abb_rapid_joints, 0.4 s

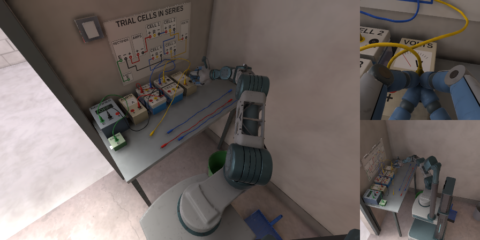R joints 90 -44 60 61 -50 11 106, 664 -420 112, 85 21 -48, -14 -80 -59, 4, tips 0 -14 156, 12 0 156, 0 9 154, -7 0 154. Torso joints 527. Base. Head -34 50. Camera 4 120 695, 53 -36 -77, -56 -83 0
MoveAbsJ [89.8,-44.2,59.8,60.7,-50.1,10.7,105.8], vmax, fine, tool0;
g_MoveTo 4.1;
Set_thumb [0.0,-14.0,156.0];
Set_index [12.3,0.0,156.2];
Set_middle [0.0,9.1,154.1];
Set_ring [-7.0,0.0,153.9];
Set_torso [527.4];
Set_base [0.0,0.0,0.0];
Set_head [-33.9,50.0];

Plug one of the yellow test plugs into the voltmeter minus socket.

MoveAbsJ [89.6,-44.2,60.2,60.8,-49.5,10.6,105.2], vmax, fine, tool0;
g_MoveTo 0.0;
Set_thumb [0.0,15.4,134.6];
Set_index [-30.5,0.0,117.3];
Set_middle [0.0,-28.5,120.1];
Set_ring [29.8,0.0,118.5];
